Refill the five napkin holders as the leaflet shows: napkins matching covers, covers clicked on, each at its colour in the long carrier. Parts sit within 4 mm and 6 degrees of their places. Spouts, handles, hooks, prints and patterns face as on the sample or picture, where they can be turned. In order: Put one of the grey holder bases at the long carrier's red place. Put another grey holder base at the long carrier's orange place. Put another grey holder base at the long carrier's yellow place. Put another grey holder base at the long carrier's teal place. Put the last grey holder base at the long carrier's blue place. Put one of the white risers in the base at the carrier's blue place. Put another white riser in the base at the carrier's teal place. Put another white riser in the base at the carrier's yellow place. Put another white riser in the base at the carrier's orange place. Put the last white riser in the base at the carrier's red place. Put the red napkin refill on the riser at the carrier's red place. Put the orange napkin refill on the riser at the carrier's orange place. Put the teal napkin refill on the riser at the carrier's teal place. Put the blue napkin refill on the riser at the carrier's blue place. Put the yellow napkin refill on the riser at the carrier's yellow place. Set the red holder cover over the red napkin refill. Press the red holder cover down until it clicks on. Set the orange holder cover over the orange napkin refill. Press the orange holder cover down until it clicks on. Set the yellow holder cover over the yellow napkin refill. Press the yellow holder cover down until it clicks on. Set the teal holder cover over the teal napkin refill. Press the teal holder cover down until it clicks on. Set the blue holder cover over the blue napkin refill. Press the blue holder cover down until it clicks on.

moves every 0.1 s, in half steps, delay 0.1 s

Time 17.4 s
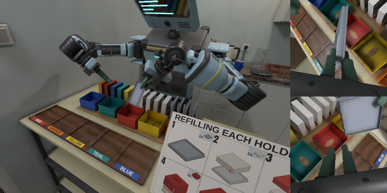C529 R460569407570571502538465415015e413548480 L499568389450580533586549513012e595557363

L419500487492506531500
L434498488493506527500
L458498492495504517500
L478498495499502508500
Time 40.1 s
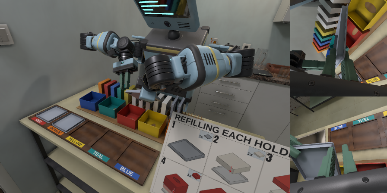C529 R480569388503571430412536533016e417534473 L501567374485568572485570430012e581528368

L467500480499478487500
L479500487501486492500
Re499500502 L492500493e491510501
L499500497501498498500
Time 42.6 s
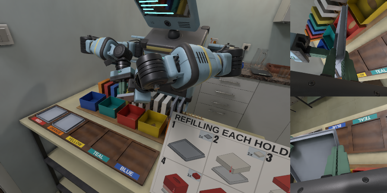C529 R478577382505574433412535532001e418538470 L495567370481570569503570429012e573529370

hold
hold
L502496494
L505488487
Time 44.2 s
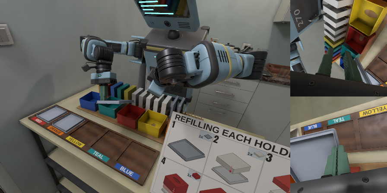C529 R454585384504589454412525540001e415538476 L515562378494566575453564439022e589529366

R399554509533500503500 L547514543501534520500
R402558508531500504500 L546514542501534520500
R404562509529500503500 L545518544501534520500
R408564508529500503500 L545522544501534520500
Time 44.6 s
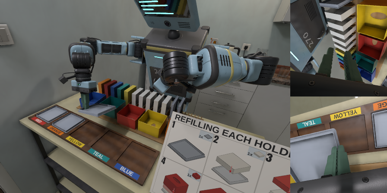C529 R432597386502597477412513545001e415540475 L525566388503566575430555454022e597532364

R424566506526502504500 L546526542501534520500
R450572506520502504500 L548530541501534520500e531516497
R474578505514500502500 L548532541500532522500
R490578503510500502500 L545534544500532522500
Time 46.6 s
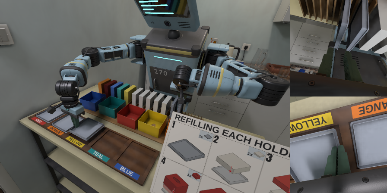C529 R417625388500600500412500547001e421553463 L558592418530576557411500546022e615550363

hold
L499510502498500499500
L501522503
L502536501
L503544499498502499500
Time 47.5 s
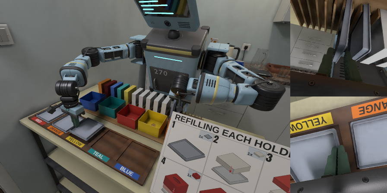C529 R417625388500600500412500547001e421553463 L559604418531577556412501547022e615555363

L500514500
R500502500 L498504499500500500487
R497508501501500503500
R497516503 L500500500
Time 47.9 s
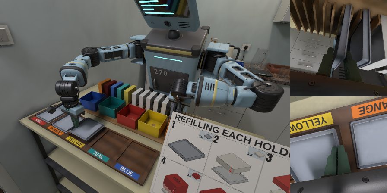C529 R417625388500600500412500547001e421553463 L559607418531577556412501547017e615557364

R497522503501500503500
R497524503501500503500
R497518501 L500500500500500500495
R500512500 L500498500500500500504
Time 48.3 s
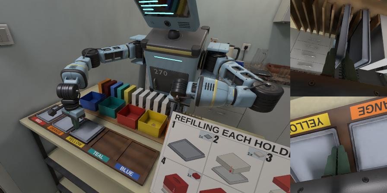C529 R416629388498600501412498547001e421555462 L558607418531577556412501547013e615557364

R500506500 L502486501
R500502500500500500512 L502468501
L503440499
R500500500 L503418499
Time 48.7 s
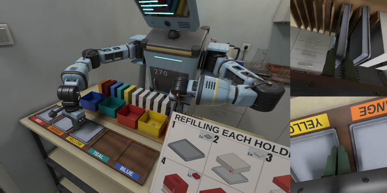C529 R416631388498600501412498547008e422556462 L558604418530577556412500547013e615556364

L503400499
L500392500501500498500e494438500
L493400497501496496500
R500498500 L483418489503490493500
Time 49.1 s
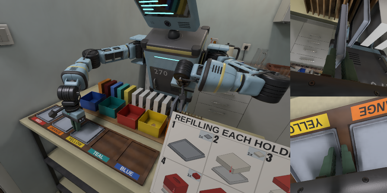C529 R416631388498600501412498547013e422556462 L559584418530577556411501546012e615545363

R500490500 L470446477504480489500
R500476500 L461468469506472485500
R500452500e493470506 L453480466507466481500
R500432500e493460506 L450484465506466481500
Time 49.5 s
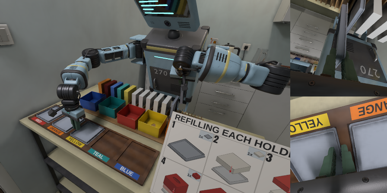C529 R416628388498600501412498547013e421555463 L553571413528573562406507534012e612539363

R500414500 L450486463506466481500
R502406501 L450486463507466483500
R514404502497500501500 L450486463507466483500
R532406502492500503500 L450486463506466481500
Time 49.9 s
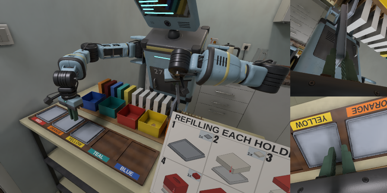C529 R416611389498600500412498547013e420546464 L542568405521566572403520510012e607538363

R554416505484500507500 L450488463506464481500
R574426508481500510500 L450490463506464481500e476490501
R587430509478500511500 L450496463505466483500e478490502
R589430508477500508503 L450500463505466483500e476496501
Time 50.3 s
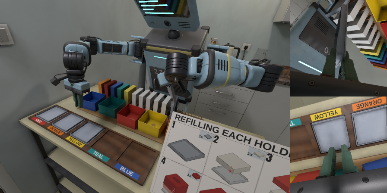C529 R427593389493599490412498547013e417537470 L531565397510561579407534485012e602537363

R588430507477500508500e500458511 L451504461507466481500e476502501
R588432507477500510500 L449506460507466481500
R592436507476500512500 L449506460506466481500e470516501
R595446510478500513500 L448508462506466481500e470524501
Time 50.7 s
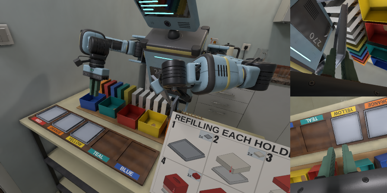C529 R446578391485595473412500548016e418529473 L521566389498557582419547465012e596536363

R600450510476500512500 L449508460506466481500e467526502
R601454511476500512500 L450506458506466481500e466520504
R601454511476500512500 L451506461507466481500
R596460508476500512500 L450506463507466483500
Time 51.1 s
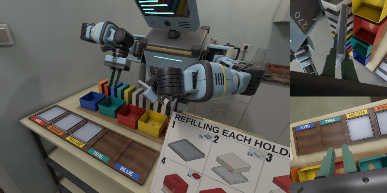C529 R467567393476587456412500548016e423520468 L510567380485555582438560449012e589541364

R575472500476500512500 L453504462505468483500
R549490490478500511500 L456502465504472484500e467508508
R517510479484500509500 L466500473503478488500e478508506
R497520475489500506500 L479500483503486493500
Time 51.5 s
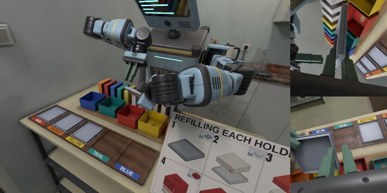C529 R484561393469575442412500548016e432513459 L500568372473554580460569440012e582542365

R492516482 L490498492501492496500
R497506492497500501500
hold
hold
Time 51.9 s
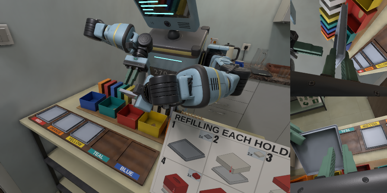C529 R483563389466571438412500548016e433515456 L497568370469554578467571438012e580543366

hold
R496506494503498499500
R490512487505498498500
R486520481508498497500e496508500
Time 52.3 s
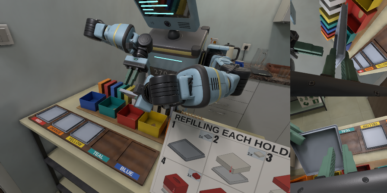C529 R483564389467571438412500547016e433516456 L497568370469554578467571438012e580543366

R485524479508498497500
R489522480505500498500
R491520484503500499500
R496512490
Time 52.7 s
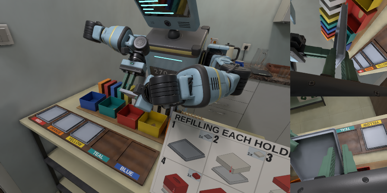C529 R480569385469575442412499547016e432518456 L497568370469554578467571438012e580542366

R498506495
hold
hold
R500500500500500500484
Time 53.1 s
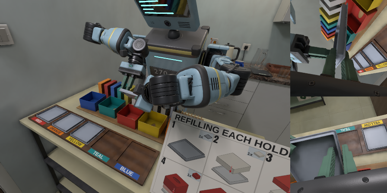C529 R479570383469575442411499546016e431520455 L497568370469554578467571438012e580542366

hold
hold
hold
hold
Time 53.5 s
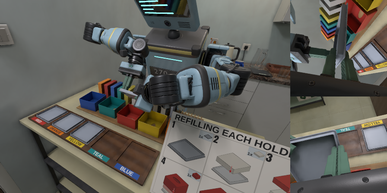C529 R479570383469575442411499546001e431520455 L497568370469554578467571438012e580542366

hold
L500500500500500500510
hold
hold
hold
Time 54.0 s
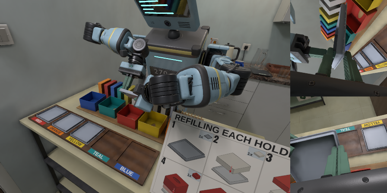C529 R479570383469575442411499546001e431520455 L497568370469554578467571438022e580542366

L502496494
L505490487
L511480472
L517472457
L518470455
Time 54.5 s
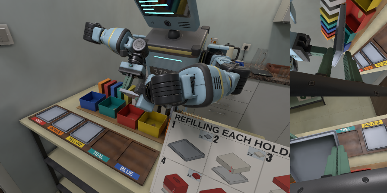C529 R479570383469575442411499546001e431520455 L498566367469554578467571438022e579541366

L513476467500502500500
R494504498503500499500 L507486481
R487512495506500496500 L503494493
R473526487515500491500 L504500501499502502500
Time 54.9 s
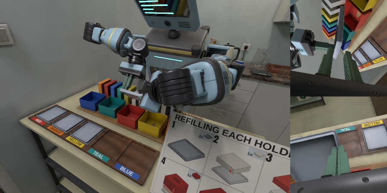C529 R479571383469576442411499546001e431520455 L501561359469554578466571438022e574539368

R455542478525500486500 L508502512499506504500
R442556472531502482500 L518506525497514507500
R438562473533502481500 L529510540497524514500
R438570473533500481500 L537512552495530517500
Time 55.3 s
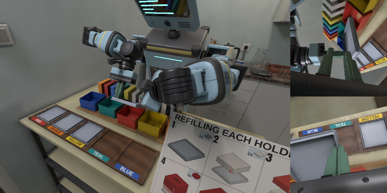C529 R470579379476587456412500547001e428526457 L503561362472554579461569439022e578539367

R438576473533500481500 L541512558494532519500
R441584474533500483500 L545512559494534519500e548508489
R444586473532500485500 L546512557494534519500
R454586479528500485500 L544512557493534519500
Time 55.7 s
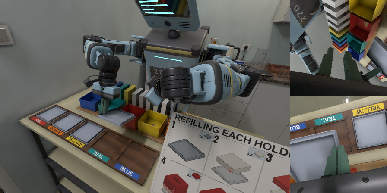C529 R457595373489597480412500547001e428536453 L512564374484554582439560448022e588542364

R468584487520500489500 L544514557494534519500
R483584493514500493500 L543516558495534517500
R494580498509500495500e518538481 L543516558495534517500
R499566502505500498500 L544520557494534519500
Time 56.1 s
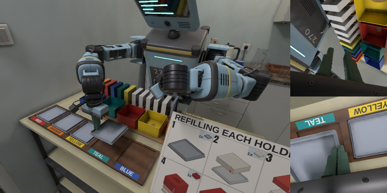C529 R450614370499600496412500547001e433548446 L521567386497557582420548464022e596545363

R501546503503500499500 L544528557494534519500e524512499
R502526501503500499500 L544532557494534519500
L542536556493534519500
R500502500 L543538554493534519500
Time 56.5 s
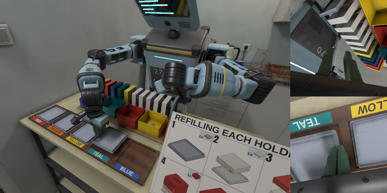C529 R450625370500600500412500547001e436553444 L531572399509561579407534485022e601548362

L542536556494534519500
L542536556494534519500
L541538553494534519500
L539538552495534517500
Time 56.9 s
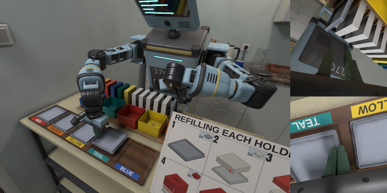C529 R449625370500600500412500547001e436553444 L540580411519567572402520508022e605553363

L538536550495534517500
L531532541493532517500e500512500
L520530525493530517500e494506500
L511524511496526516500
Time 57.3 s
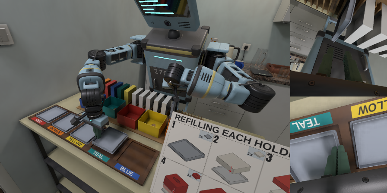C529 R449625370500600500412500547001e436553444 L548588421527573563406507532022e605558363

L504516501497520512500
L501510498497512507500
L500504500499506504500
hold
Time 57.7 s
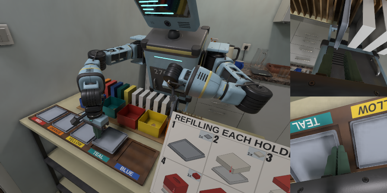C529 R449625370500600500412500547001e436553444 L549592422530577557411500546022e604559363

hold
L501510498501500498500
L501524498
L503536499
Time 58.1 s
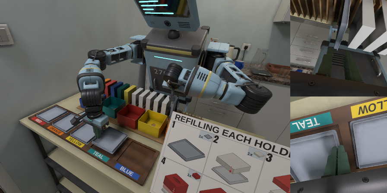C529 R449625370500600500412500547001e436553444 L549593422530577557412500547022e604559363

L503544499501498498500
L500546500
L498544499
L498534499
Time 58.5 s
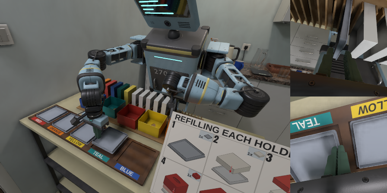C529 R450625370500600500412500547001e436553444 L550601422531576557411501546022e605564364

L500524500
L500514500
hold
hold
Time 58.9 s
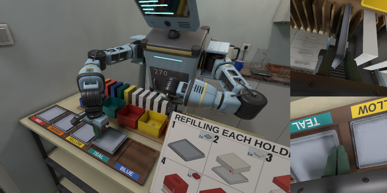C529 R450625370500600500412500547001e436553444 L549607422531576557411501546022e605567365

L500498500498500499487
hold
hold
hold
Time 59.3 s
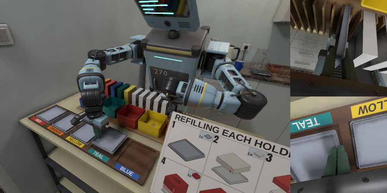C529 R449625370500600500412500547001e436553444 L549607422531576557411501546013e605567365

hold
L500500500500500500496
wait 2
R500502500 L502498501
R498508499502500501500 L502486501
R496516500501500503500 L503468499
R496522500501500503500 L501442498500500500504
R496524500501500503500 L501418498
